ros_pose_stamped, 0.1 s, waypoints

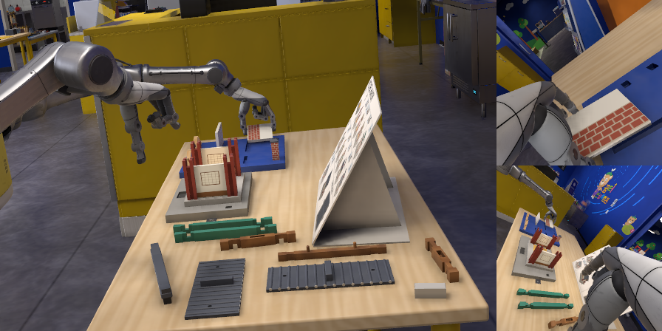R 556 -308 240, 16 23 -96, 55 79 28, 74, tips 9 -10 133, 16 112 134, 7 47 80, -11 44 71. L 770 617 24, 5 -1 -100, -100 4 -5, 50, tips 11 -6 134, 17 -96 136, 7 -48 68, -11 -47 60. Base. Camera 724 -1599 536, 0 96 -27, 99 -3 -11
right_pose: {position: {x: 0.5559, y: -0.3077, z: 0.2399}, orientation: {x: 0.297, y: 0.945, z: 0.133, w: 0.042}}
right_gripper: {position: 0.0735}
right_thumb: {thumb_x: 0.0087, thumb_y: -0.0101, thumb_z: 0.1330}
right_index: {index_x: 0.0160, index_y: 0.1122, index_z: 0.1342}
right_middle: {middle_x: 0.0067, middle_y: 0.0471, middle_z: 0.0804}
right_ring: {ring_x: -0.0110, ring_y: 0.0436, ring_z: 0.0714}
left_pose: {position: {x: 0.7697, y: 0.6170, z: 0.0244}, orientation: {x: -0.694, y: 0.720, z: -0.021, w: 0.018}}
left_gripper: {position: 0.0502}
left_thumb: {thumb_x: 0.0113, thumb_y: -0.0059, thumb_z: 0.1339}
left_index: {index_x: 0.0166, index_y: -0.0962, index_z: 0.1356}
left_middle: {middle_x: 0.0069, middle_y: -0.0483, middle_z: 0.0677}
left_ring: {ring_x: -0.0111, ring_y: -0.0470, ring_z: 0.0603}
base: {forward: 0.0000, left: 0.0000, turn_left: 0.000}

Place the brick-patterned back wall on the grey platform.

right_pose: {position: {x: 0.5559, y: -0.3083, z: 0.2397}, orientation: {x: 0.297, y: 0.945, z: 0.133, w: 0.042}}
right_gripper: {position: 0.0676}
right_thumb: {thumb_x: 0.0093, thumb_y: -0.0051, thumb_z: 0.1335}
right_index: {index_x: 0.0160, index_y: 0.1052, index_z: 0.1352}
right_middle: {middle_x: 0.0063, middle_y: 0.0468, middle_z: 0.0799}
right_ring: {ring_x: -0.0103, ring_y: 0.0434, ring_z: 0.0714}
left_pose: {position: {x: 0.7698, y: 0.6170, z: 0.0263}, orientation: {x: -0.697, y: 0.717, z: -0.021, w: 0.012}}
left_gripper: {position: 0.0359}
left_thumb: {thumb_x: 0.0103, thumb_y: -0.0209, thumb_z: 0.1340}
left_index: {index_x: 0.0172, index_y: -0.0813, index_z: 0.1356}
left_middle: {middle_x: 0.0069, middle_y: -0.0482, middle_z: 0.0679}
left_ring: {ring_x: -0.0111, ring_y: -0.0471, ring_z: 0.0603}
base: {forward: 0.0003, left: 0.0001, turn_left: 0.000}
